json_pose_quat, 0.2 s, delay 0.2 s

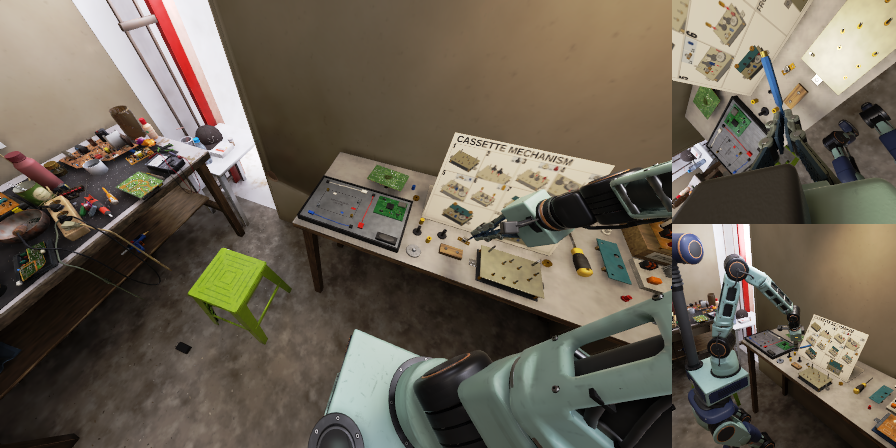R 448 -74 964, 32 24 -91, -51 -77 -39, 3. Base. Camera -12 162 1462, 56 22 -80, 37 -93 0
{"arm": {"position": [0.448, -0.074, 0.964], "rotation": [0.169, -0.932, 0.297, -0.120], "gripper": 0.003}, "base": [0.000, 0.000, 0.000]}

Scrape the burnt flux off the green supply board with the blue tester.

{"arm": {"position": [0.482, 0.022, 0.962], "rotation": [0.172, -0.956, 0.161, -0.175], "gripper": 0.000}}
